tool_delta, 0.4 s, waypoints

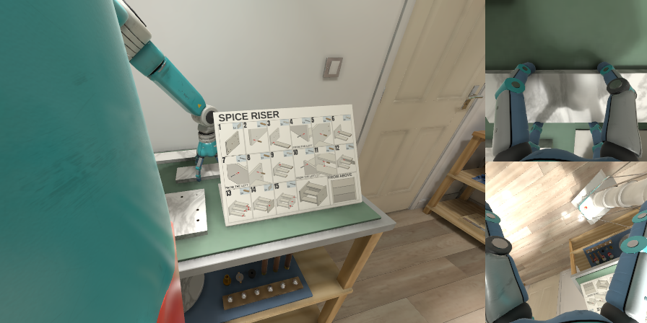R 353 28 -94, 0 100 0, -51 0 86, 126, tips 0 -105 99, 104 0 100, 0 104 100, -104 0 100. L -122 379 590, 0 100 1, 53 0 85, 116, tips 0 66 124, 65 0 124, 0 -63 124, -62 0 124. Base. Head 59 30. Camera 401, 0 50 87, 100 0 0

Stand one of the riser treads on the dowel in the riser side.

R500500500t500499500i501500499m500501499r499500499 L501500471500500500485t500447495i427500479m500571479r571500478 B500500500 E500500
